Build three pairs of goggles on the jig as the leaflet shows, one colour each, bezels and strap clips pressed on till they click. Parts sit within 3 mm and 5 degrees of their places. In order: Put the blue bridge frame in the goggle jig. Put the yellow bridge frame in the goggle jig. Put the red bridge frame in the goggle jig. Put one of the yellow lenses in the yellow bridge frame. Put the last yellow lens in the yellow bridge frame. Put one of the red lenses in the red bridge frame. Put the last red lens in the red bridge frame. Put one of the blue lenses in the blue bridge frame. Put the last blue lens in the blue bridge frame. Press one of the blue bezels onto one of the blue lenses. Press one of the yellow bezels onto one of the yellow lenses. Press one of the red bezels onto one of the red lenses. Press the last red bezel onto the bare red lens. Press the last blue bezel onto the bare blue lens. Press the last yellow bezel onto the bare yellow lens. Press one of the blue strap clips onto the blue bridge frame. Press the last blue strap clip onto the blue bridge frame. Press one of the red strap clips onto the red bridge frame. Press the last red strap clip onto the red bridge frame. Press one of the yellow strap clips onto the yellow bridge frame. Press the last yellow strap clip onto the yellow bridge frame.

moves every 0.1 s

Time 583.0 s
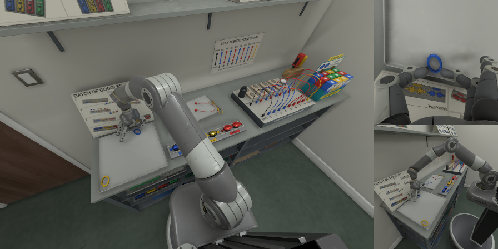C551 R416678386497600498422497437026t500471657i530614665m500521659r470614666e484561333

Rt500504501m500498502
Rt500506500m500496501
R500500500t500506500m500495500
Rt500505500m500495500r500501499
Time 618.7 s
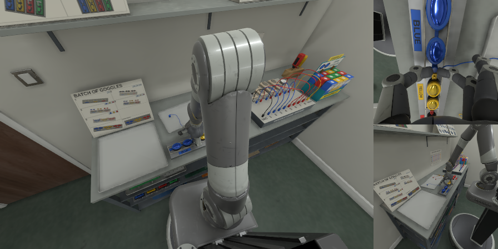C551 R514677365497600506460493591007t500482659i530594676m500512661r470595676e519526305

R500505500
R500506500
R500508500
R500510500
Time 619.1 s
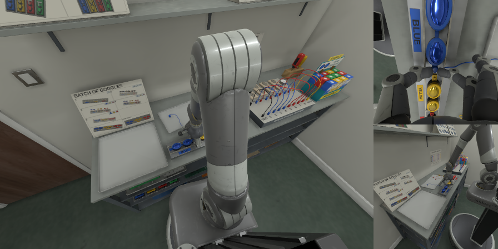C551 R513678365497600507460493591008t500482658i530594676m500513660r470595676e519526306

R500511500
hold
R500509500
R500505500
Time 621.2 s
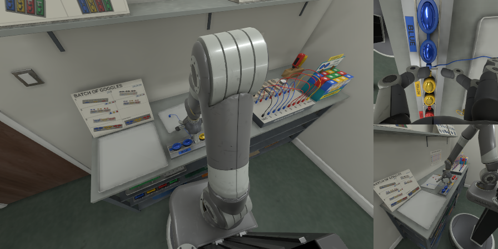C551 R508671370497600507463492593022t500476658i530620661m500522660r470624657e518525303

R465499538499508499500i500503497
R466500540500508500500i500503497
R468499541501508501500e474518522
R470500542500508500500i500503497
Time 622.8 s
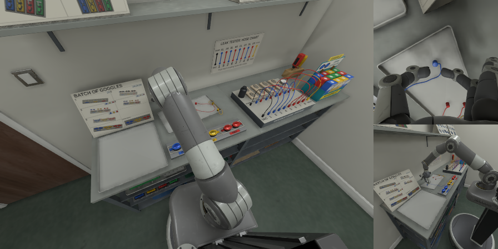C551 R470677422500600506501494600022t500476658i530619662m500522660r470625657e489558335

R501507501
R501513501
R501514501
R500511500
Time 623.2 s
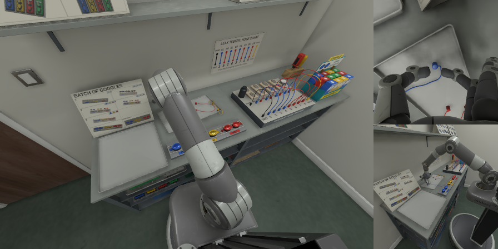C551 R470681422500600506501494600022t500476658i530619662m500522660r470625657e489560336

R500508499
R500506499
R500504500
hold
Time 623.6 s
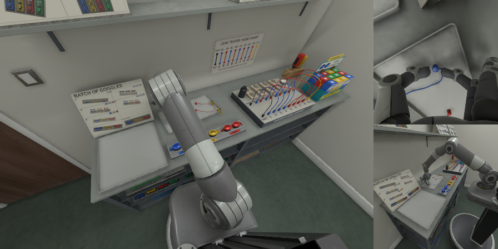C551 R470684422500600507501493600022t500476658i530619662m500522660r470625657e488562337

hold
hold
Rt500505500m500495500
hold
Rt500505500m500495500
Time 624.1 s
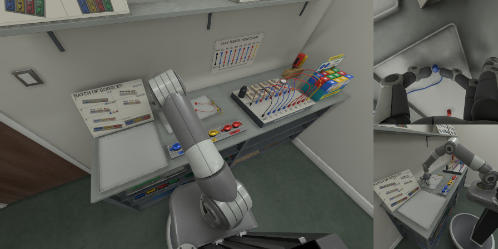C551 R470684422500600507501493600015t500480658i530619662m500518660r470625657e488562337

Rt500504500m500495500
Rt500503500m500495500
Rt500503500m500495500
Rt500504500m500495500
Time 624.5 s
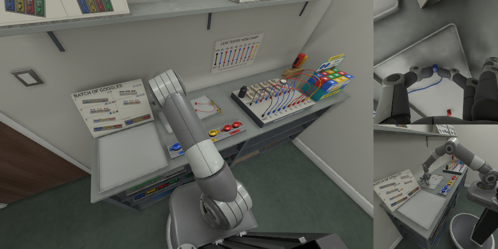C551 R470684422500600507501493600007t500482658i530619662m500513660r470625657e488562337

Rt500500499m500499499
Rt500501498i500504496m500496497r500499501
Rt500503497i500501500m500493496r500495505
R500498500t500504497i500496503m500493496r500491508
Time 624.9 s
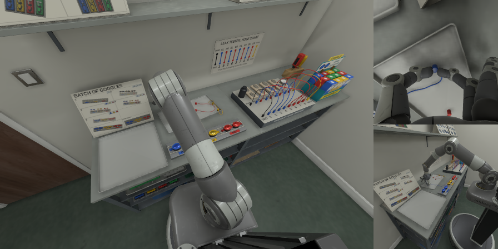C551 R470684422500600507501493600007t500482658i530618663m500513660r470622660e488562337

R500495500t500505497i500494505m500492496r500491507
R500491500i500492506r500492506
R500488500i500492505r500492506
R500486500i500494504r500492505
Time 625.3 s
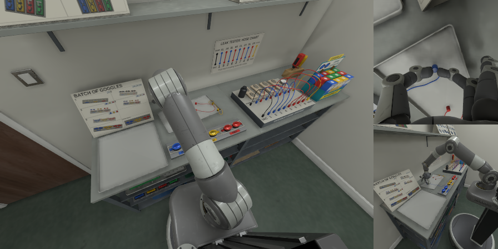C551 R470680422500600507501493600007t500482658i530609669m500513660r470612668e489560336

R501486500i500494503r500492505
R501489500i500493504
R500495500r500494503
Ri500494503r500494503
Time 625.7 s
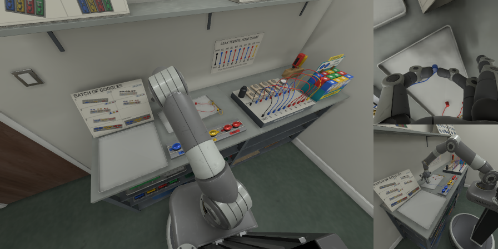C551 R470676422500600507501493600007t500482658i530602673m500513660r470603672e490558334

hold
Ri500496502r500494503
R501495495i500496502
R502488487500498500500
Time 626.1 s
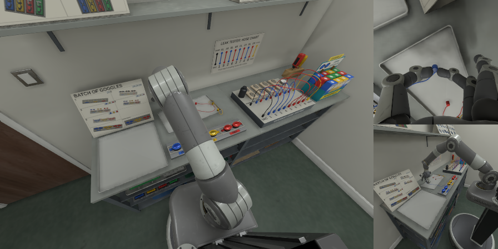C551 R470675421500600507500493600007t500482658i530597676m500513660r470597676e490557333

R503486474500496500500i500497501r500497501
R504489461500494500500
R505494452500492499500
R506497449500492499500
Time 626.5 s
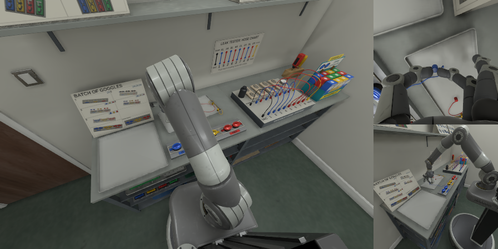C551 R472671403499600508490492599007t500482658i530595676m500513660r470594676e493545323

R505498450499492500500
R505499450499492500500e509478471
R505500450499493499500
R505500449499493499500
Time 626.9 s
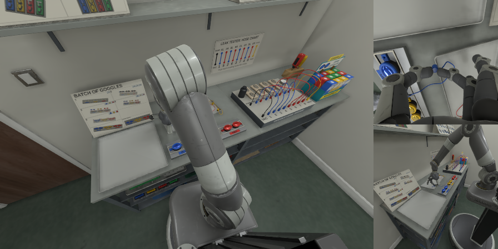C551 R475670380498600507478492597007t500482658i530595676m500513660r470594676e498534309

R506500450499492500500
R506501450499492500500
R505501452499492499500
R504502456499492499500
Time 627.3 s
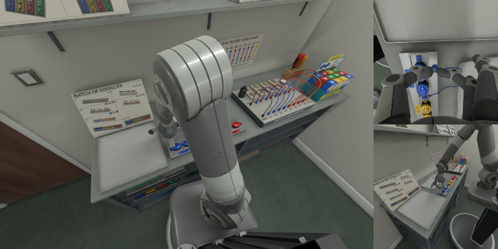C551 R477671358498600507466492594007t500482658i530595676m500513660r470594676e505527297

R504503465499494500500
R503505477499496500500
R501504488499497500500
R500502496
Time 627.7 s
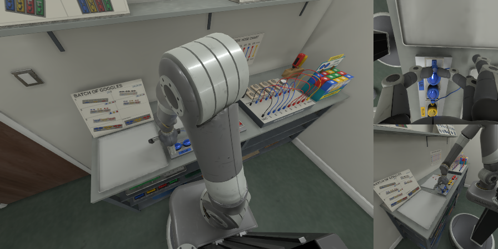C551 R478673349497600507460493591007t500482658i530595676m500513660r470594676e509524293

hold
hold
R499503500t500507496m500489494
R499506500t500508496
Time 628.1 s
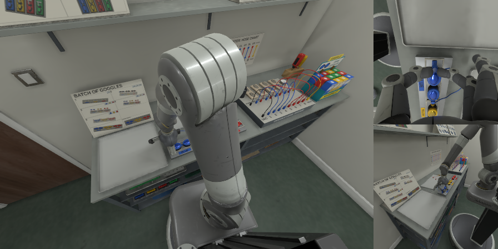C551 R478674349497600506460493592007t500482658i530595676m500513660r470594676e508525293

R499507500m500488494
R500505500
R501504500
R501505500
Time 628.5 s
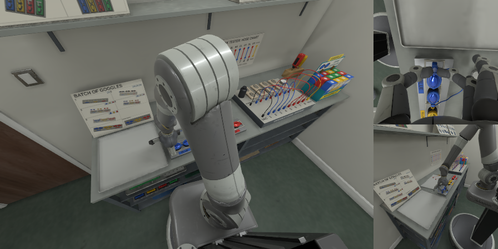C551 R478676349497600506460493592007t500482659i530595676m500512660r470594676e506526295

R500505500
R500504500
R500505500
R500508500
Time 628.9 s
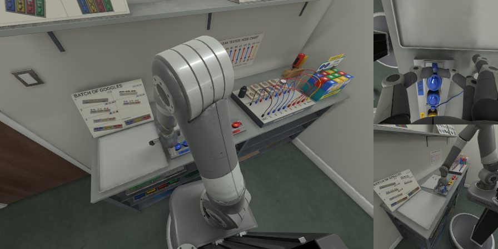C551 R478678350497600506461493592007t500482658i530595676m500513660r470594676e505526297

R500510500
R500511500
hold
hold
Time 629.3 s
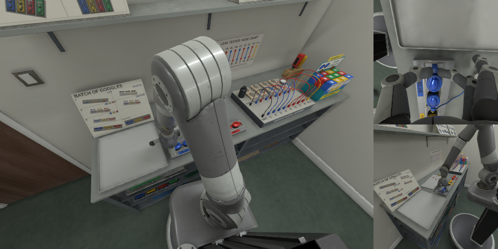C551 R478678350497600506460493592008t500482657i530595676m500514659r470594676e504527298

R500504499
R500500499
R500496499
R500494499
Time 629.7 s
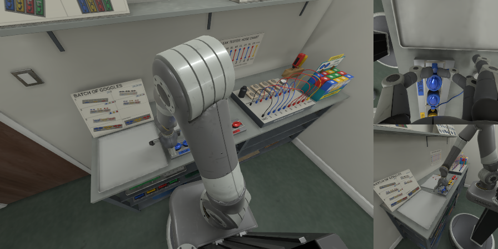C551 R478677349497600506460493592007t500482658i530595676m500513660r470594676e506526296

R500495500
hold
hold
R500501500
R500503500t500505496i500508496m500493495r500508496
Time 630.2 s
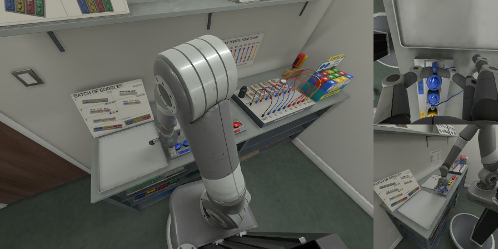C551 R478677349497600506460493592007t500482659i530595676m500513660r470594676e506526296

Rt500499498i500517491m500502498r500520489
Rt500495499i500527483m500508499r500520488
Rt500494500i500522485m500509500r500516489
R500498501r500514489
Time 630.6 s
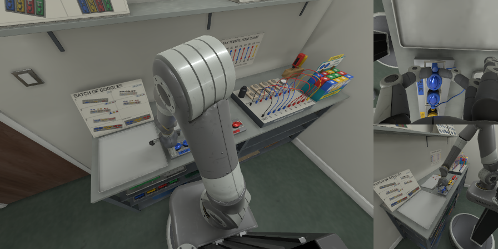C551 R478677349497600506460493592016t500479657i530619662m500518659r470614665e506526296

R503490506500501500500i500505495m500503501
R507482514500504500500
R514485528500510500500i500502498
R520493542500515500500i500503497
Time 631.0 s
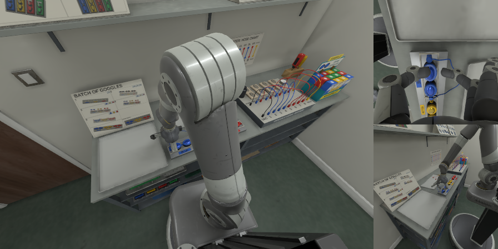C551 R481671356497600507468493594022t500476658i530620661m500522660r470624657e508525296

R523498548500517500500i500503497
R524499548500518499500i500505496
R524499547500518499500
R523500548501517500500i500505496e490514525
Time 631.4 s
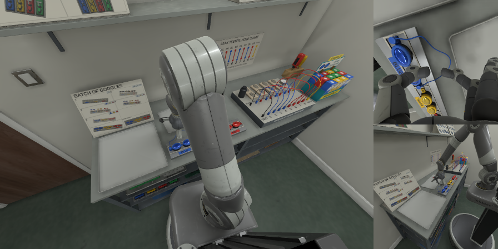C551 R492671378500600506495494600022t500476658i530622660m500522660r470624657e505530307

R523500548501517500500i500504496
R523500547501518500500i500502498
R524500548501518500500
R523500548501517500500
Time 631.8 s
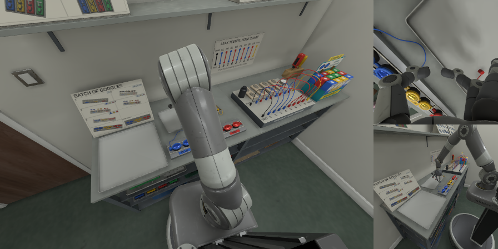C551 R502671399502600506522494597022t500476658i530625657m500522660r470624657e502538319

R523500547501517500500
R523500547501517500500
R523502548501517500500
R523504547501517500500
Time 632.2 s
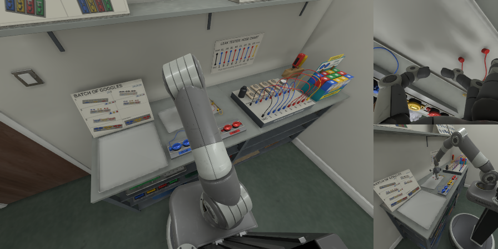C551 R512671421503600505547494588022t500476658i530625656m500522660r470624657e501550334

R522506544501518500500
R519509538501517500500
R512512525501513500500
R506513514502509500500
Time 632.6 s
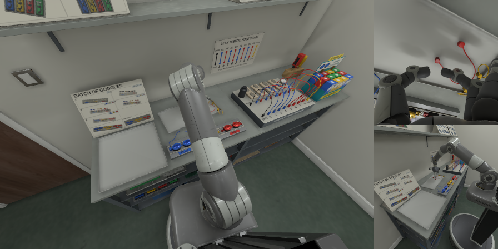C551 R521675437505600504568494573022t500476658i530625656m500522660r470624657e503563346

R502507505502505500500
R501502501
hold
hold
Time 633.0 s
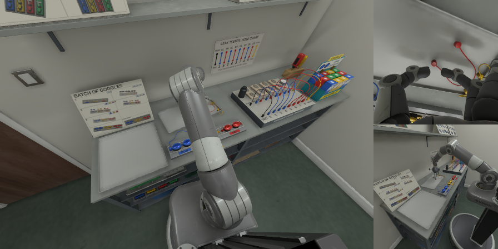C551 R521677439505600505571493570022t500476658i530625656m500522660r470624657e503565347

R499507499
R498513499
R499514499
R500511499
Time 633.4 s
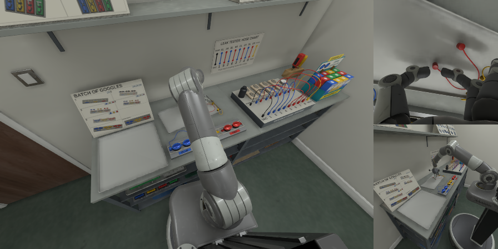C551 R521681438505600505571493570022t500476658i530625656m500522660r470624657e503567348

R500508500
R500505500
R500503500
hold
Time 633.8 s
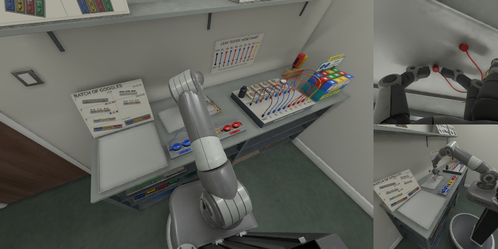C551 R521684438505600505571493570022t500476658i530625656m500522660r470624657e502568349

R500501500
hold
hold
hold
Rt500505500m500495500
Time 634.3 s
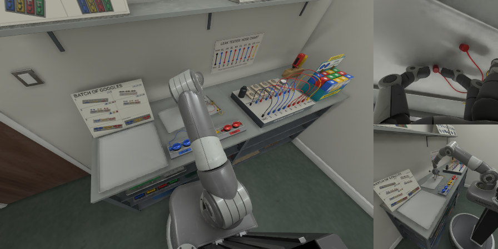C551 R521685438505600505571493570022t500476658i530625656m500521660r470624657e502568349

hold
Rt500505500m500495500
Rt500504500m500495500
Rt500503500m500495500
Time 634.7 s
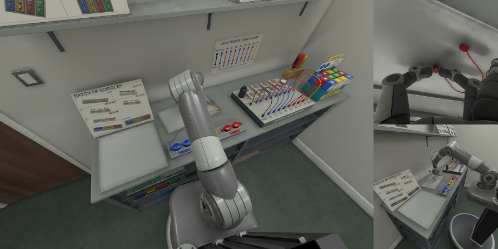C551 R521684438505600505571493570010t500481658i530625656m500515660r470624657e502568349

Rt500503500m500495500
Rt500504500m500495500
Rt500500499m500499499
Rt500501498i500497502m500496497r500498502
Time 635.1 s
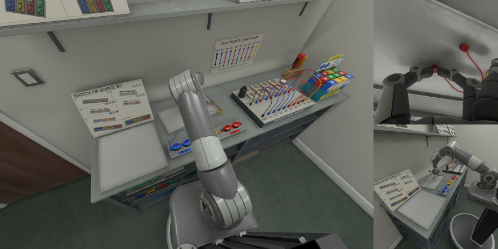C551 R521684438505600505571493570007t500482659i530625657m500513661r470624657e502568349

Rt500503497i500493506m500493496r500494505
Rt500504497i500493506m500492496r500493506
Ri500492506r500492506
R500498500t500505497i500492506r500492506
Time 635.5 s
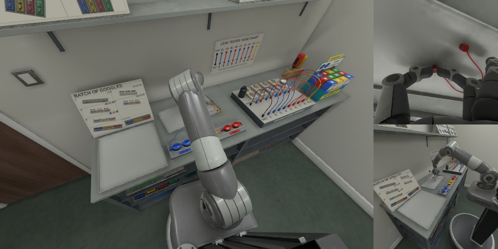C551 R521684438505600505571493570007t500482658i530616664m500513660r470616664e502568349

R500495500i500492506r500492506
R500491500i500492505r500492505
R500488500i500492505r500492505
R500486500i500492505r500492505
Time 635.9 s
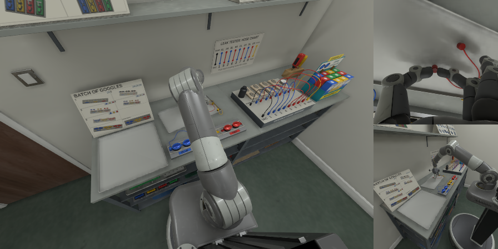C551 R521680438505600505571493570007t500482658i530607670m500513660r470607670e503567348

R501486500i500492505r500492505
R500489500i500492504r500492504
hold
R500499500i500496502r500495502
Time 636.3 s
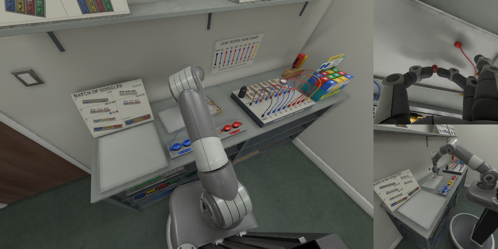C551 R521676438505600505571493570007t500482658i530598675m500513660r470597675e503564347

Ri500496502r500496502
R500500500
hold
R502496497500498500500
R506489492500495500500
